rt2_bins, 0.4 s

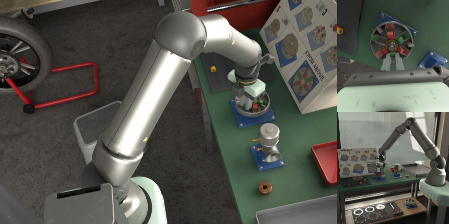R 341 -419 55, 1 0 -100, -86 -51 -1, 13. Base. Camera -432 -190 1042, 63 2 -78, -14 -98 -14

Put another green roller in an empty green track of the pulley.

0 128 128 127 128 128 128 191 128 128 128
